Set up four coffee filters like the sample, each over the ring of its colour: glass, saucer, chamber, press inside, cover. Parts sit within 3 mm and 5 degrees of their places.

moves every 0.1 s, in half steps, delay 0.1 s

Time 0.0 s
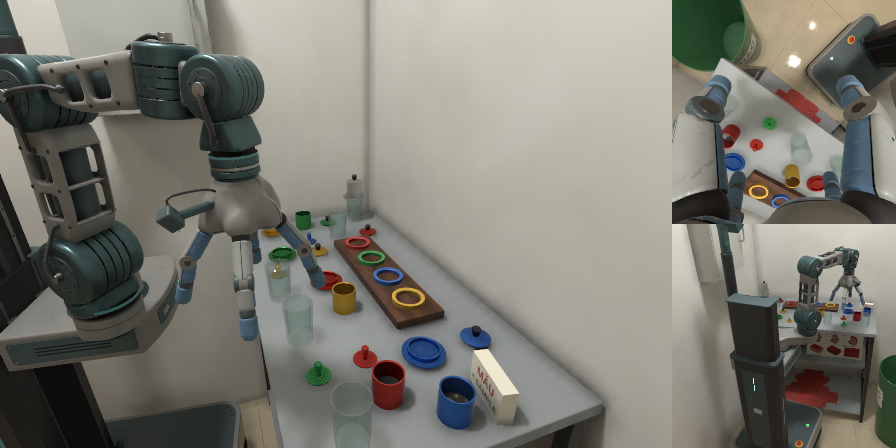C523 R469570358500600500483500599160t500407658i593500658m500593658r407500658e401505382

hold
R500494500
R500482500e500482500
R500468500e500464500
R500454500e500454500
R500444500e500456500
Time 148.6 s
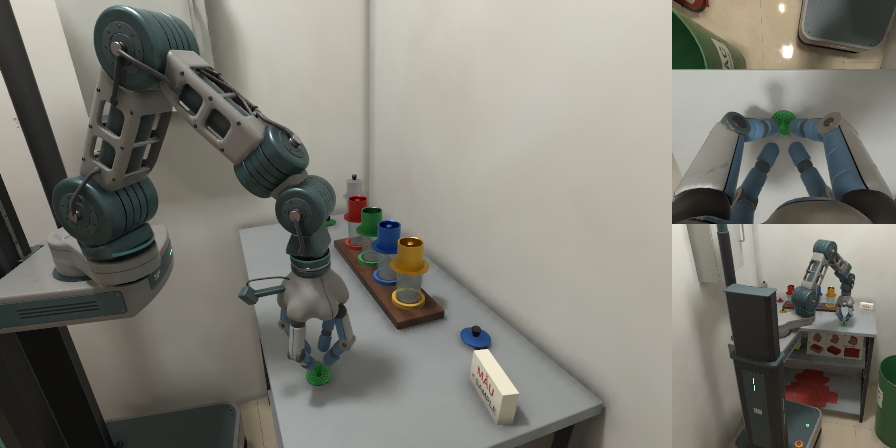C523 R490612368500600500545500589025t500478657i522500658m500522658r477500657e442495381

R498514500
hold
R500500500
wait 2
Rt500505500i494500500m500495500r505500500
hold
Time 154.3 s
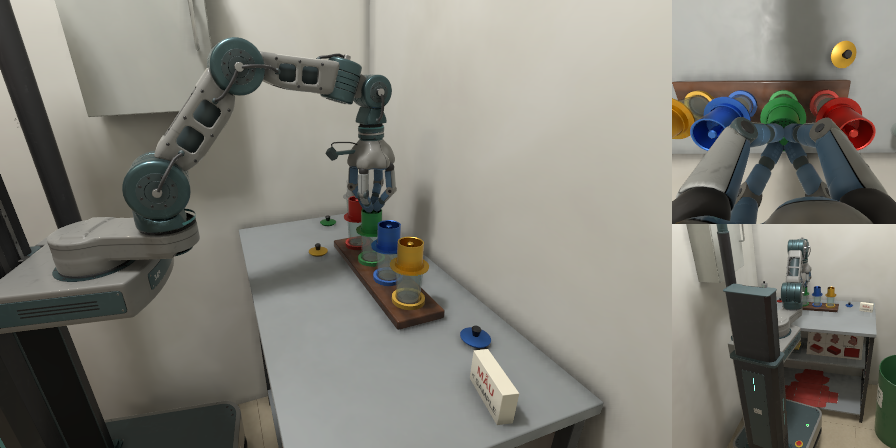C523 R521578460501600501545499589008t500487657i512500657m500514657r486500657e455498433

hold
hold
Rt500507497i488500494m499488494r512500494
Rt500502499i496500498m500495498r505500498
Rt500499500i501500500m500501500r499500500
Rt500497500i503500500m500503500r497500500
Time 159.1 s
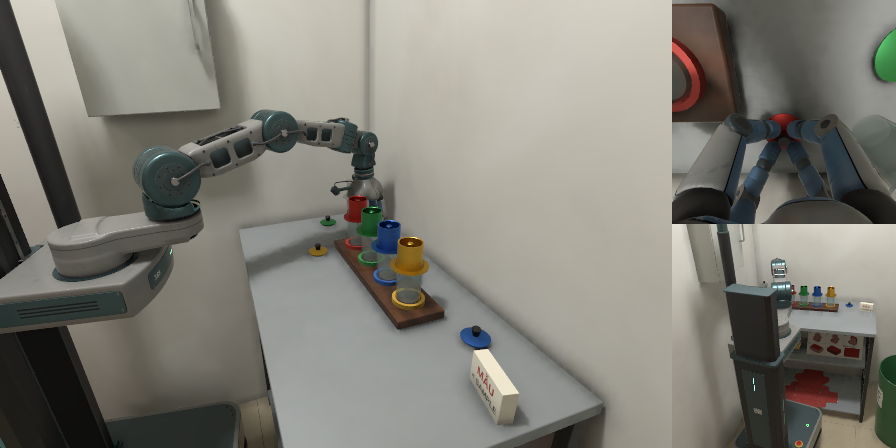C523 R523615516506600503545495589015t500482658i517500658m500517658r482500658e463533472

Rt500502499i496500498m500496498r503500498
Rt500505497i491500495m500490494r509500495
Rt500509494i486500491m500485490r515500491
Rt500510495i485500491m500484491r516500492
R500498500r515500492
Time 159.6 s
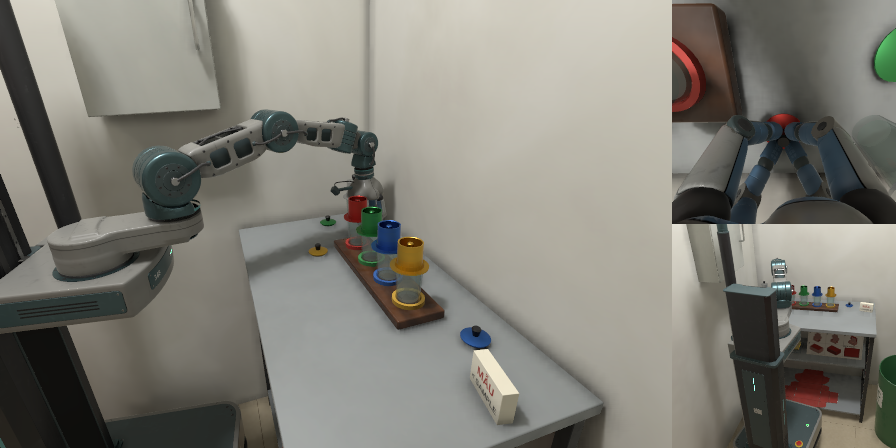C523 R523615516506600503545495589012t500484657i515500657m500515657r484500657e463533472

R500496500
R500488500
R500478498
R500458498
R500430496e495474490
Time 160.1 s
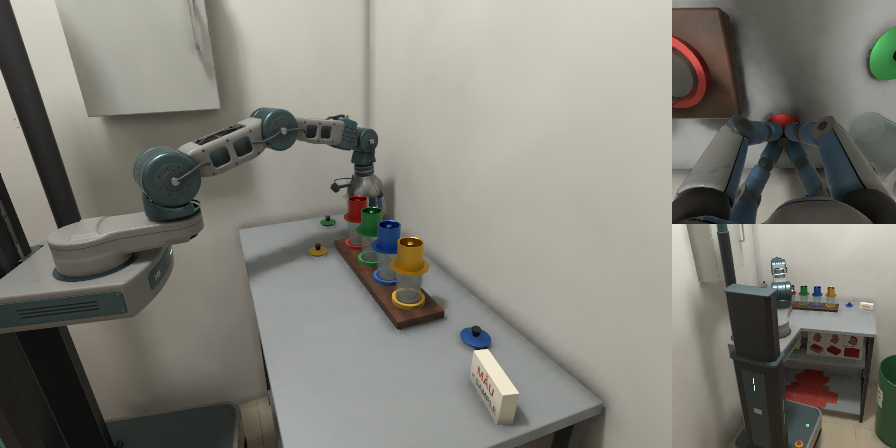C523 R523610515507600503545495589012t500484657i515500657m500515657r484500657e462531471

R498410494e493466489
R495402486
R494402478
R492404471498498500500
R487408459
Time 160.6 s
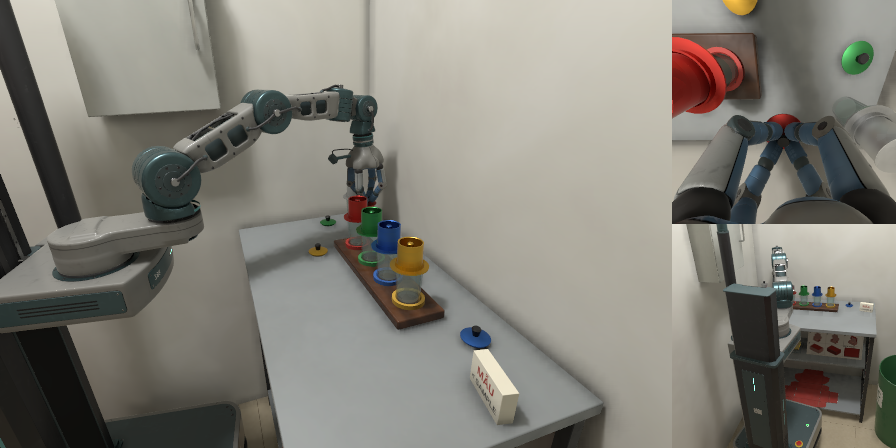C523 R522586511507600503545495589012t500484657i515500657m500515657r484500657e459519467

R482416449
R478430434
R477446418
R475466412
R473486412
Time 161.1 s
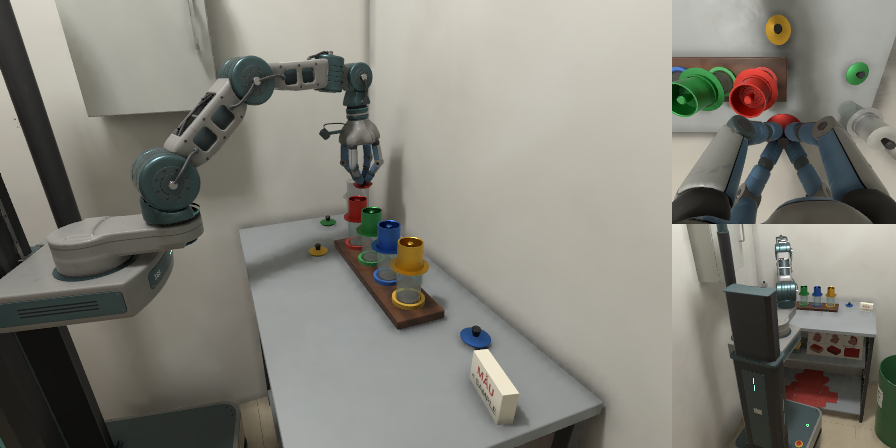C523 R517569493508600502544495589012t500484657i515500657m500515657r484500657e452501451

R478506430
R487522459
R495524486
R498514498
hold
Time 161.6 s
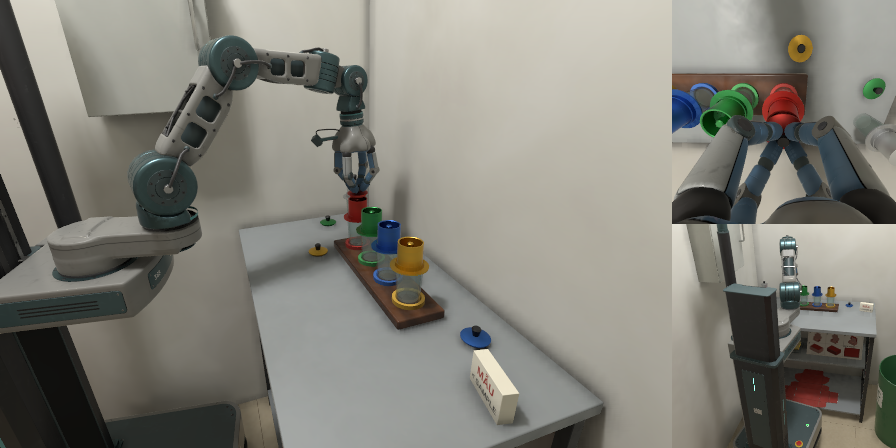C523 R513573483507600502544495590012t500484657i515500657m500515657r484500657e449497443

hold
hold
hold
R500504500500500502500
R500508498502500502500
R500510500
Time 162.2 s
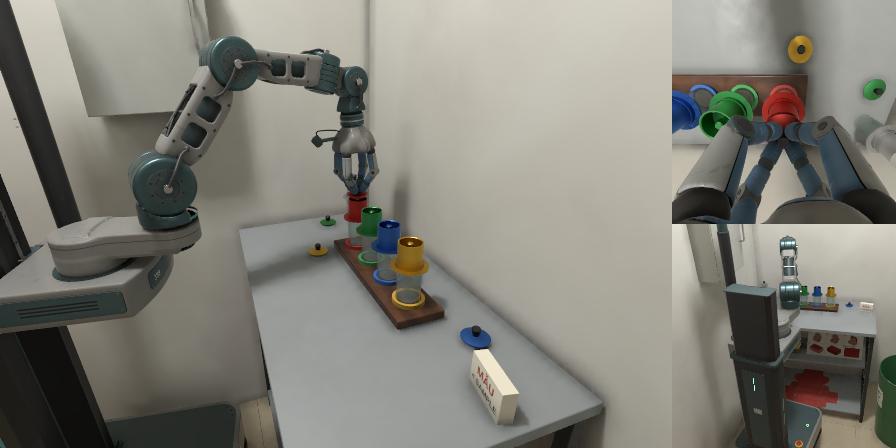C523 R513574483506600502544495590012t500484657i515500657m500515657r484500657e449497443

R500510498
R500512500
R500512500
R500510500
R500506500
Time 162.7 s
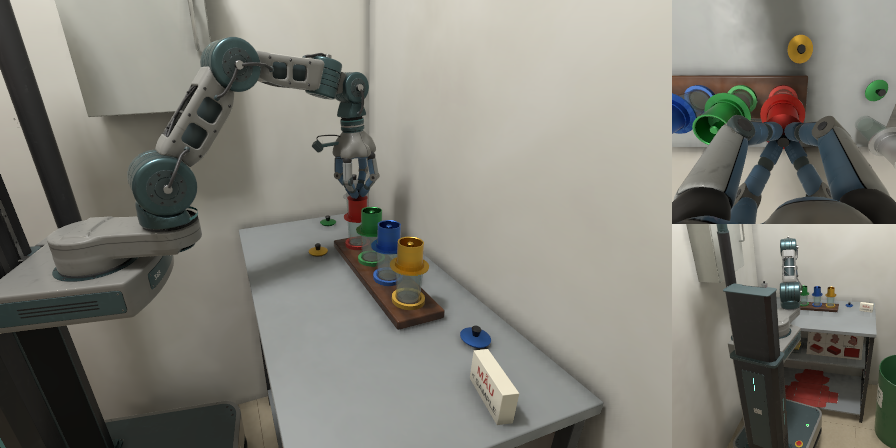C523 R513576483506600503544495589012t500484657i515500657m500515657r484500657e449497443

R500500500
hold
hold
hold
hold
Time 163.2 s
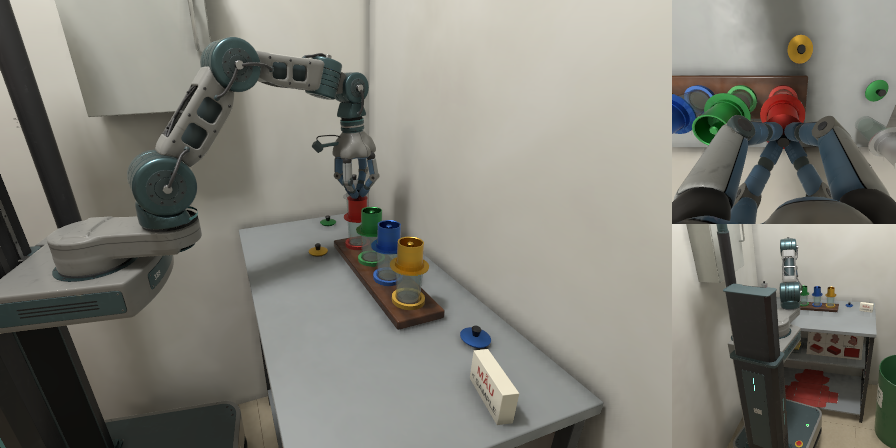C523 R513576483506600503544495589012t500484657i515500657m500515657r484500657e450497443

hold
Rt500508496i489499494m500488494r512499494
Rt500503499i496500498m500495498r504500498
Rt500499500i501500500m500501500r499500500
Rt500497500i503500500m500503500r497500500
Rt500495500i505500500m500505500r495500500
Rt500492500i508500500m500509500r492500500
Rt500494500m500507500r494500500
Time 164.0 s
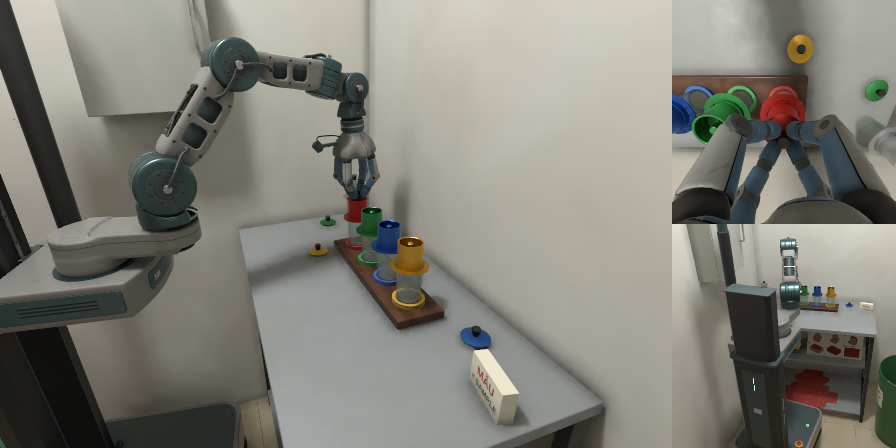C523 R513576483506600503544495589020t500480657i519500657m500519658r480500657e450497443

Rt500497500i504500500m500504500r497500500
R500498500
R500482500
R498466502
R488464527498500502500
